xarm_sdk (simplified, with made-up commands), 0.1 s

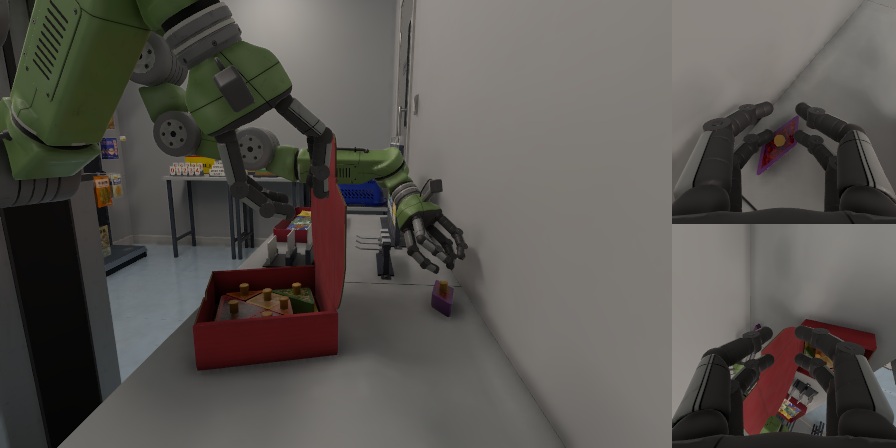R 540 -210 1029, 37 38 -85, -80 -33 -50, 24, tips 18 -20 146, 18 20 147, -18 20 147, -18 -20 146. L 734 120 858, 50 -56 -65, -75 -66 0, 24, tips 18 20 147, 18 -20 146, -18 -20 146, -18 20 146. Base. Camera 654 -579 1083, -19 96 -23, 98 20 1
right.set_servo_cartesian([539.5, -210.3, 1029.5, -149.5, 10.2, -61.6])
right.set_gripper_position(160)
right.move_thumb(18.4, -19.7, 146.3)
right.move_index(18.4, 20.0, 146.7)
right.move_middle(-18.4, 20.5, 146.5)
right.move_ring(-18.4, -20.3, 146.5)
left.set_servo_cartesian([734.0, 119.7, 858.4, -179.9, -49.1, -48.4])
left.set_gripper_position(161)
left.move_thumb(18.4, 20.0, 146.6)
left.move_index(18.4, -19.9, 146.4)
left.move_middle(-18.4, -20.2, 146.4)
left.move_ring(-18.4, 20.2, 146.5)
base.move(0.0, 0.0, 0.0)

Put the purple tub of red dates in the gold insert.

right.set_servo_cartesian([540.7, -209.9, 1029.0, -149.5, 10.2, -61.6])
right.set_gripper_position(161)
right.move_thumb(18.4, -19.8, 146.3)
right.move_index(18.4, 19.9, 145.9)
right.move_middle(-18.4, 20.6, 147.1)
right.move_ring(-18.4, -20.4, 146.4)
left.set_servo_cartesian([738.5, 122.7, 849.3, -179.9, -49.1, -47.4])
left.move_thumb(18.4, 19.5, 146.8)
left.move_index(18.4, -19.4, 146.5)
left.move_middle(-18.4, -19.8, 146.7)
left.move_ring(-18.4, 20.0, 146.6)
